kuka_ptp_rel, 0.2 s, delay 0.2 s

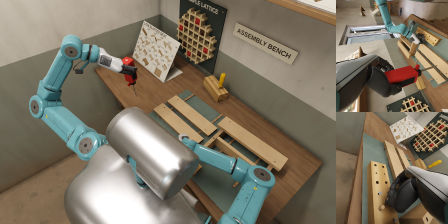R joints 80 9 -96 109 36 -73 70, 399 92 52, 0 0 -100, 80 60 0, 0, tips 17 36 106, 19 52 107, 7 44 68. L joints 125 95 -65 116 124 -77 -70, 373 377 451, 79 5 -62, -7 100 0, 36, tips 16 -21 124, 23 -72 126, 7 -71 125. Torso joints 311. Base. Camera -44 -172 959, 50 40 -77, 63 -78 0

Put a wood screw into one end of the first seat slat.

R: PTP_REL {A1 0.25, A2 -0.03, A3 0.26, A4 0.15, A5 0.35, A6 -0.25, A7 -0.08}
L: GRIP(20.4)
